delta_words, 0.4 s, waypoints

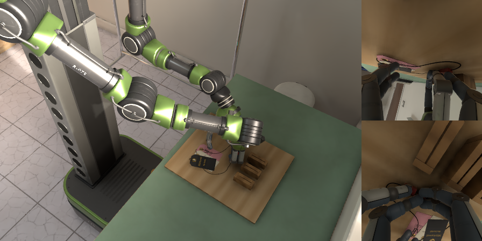R 205 1036 672, -5 100 -7, 1 -7 -100, 0, tips 0 -6 128, 12 4 131, -12 2 130. L 174 1013 704, -11 66 -74, 99 8 -7, 90, tips 0 55 145, 12 -53 147, -12 -53 147. Base. Camera 1865, 1 78 63, 100 -1 0

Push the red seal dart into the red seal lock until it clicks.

R left 6 down 2 near 9 tipaway 0 open 1t500503499i500494496m500498499 L left 2 down 6 tipleft 1 close 1t500499501i500500500m500500500 B500500500
